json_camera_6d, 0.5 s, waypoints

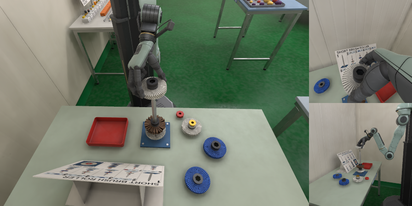R -9 -66 607, 37 84 40, -74 52 -42, 101, tips 19 -5 150, 31 116 150, 8 116 150, -14 51 67. Base. Camera 783, -4 -66 -75
{"arm": {"position": [-0.009, -0.066, 0.607], "rotation": [0.560, 0.143, -0.816, -0.743, 0.522, -0.418], "gripper": 0.101, "thumb": [0.019, -0.005, 0.150], "index": [0.031, 0.116, 0.150], "middle": [0.008, 0.116, 0.150], "ring": [-0.014, 0.051, 0.067]}, "base": [0.000, 0.000, 0.000]}

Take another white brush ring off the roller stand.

{"arm": {"position": [0.116, -0.034, 0.616], "rotation": [0.581, 0.123, -0.805, -0.719, 0.542, -0.436], "gripper": 0.087, "thumb": [0.021, 0.035, 0.152], "index": [0.030, 0.094, 0.151], "middle": [0.007, 0.094, 0.149], "ring": [-0.014, 0.051, 0.067]}, "base": [0.000, 0.000, 0.000]}
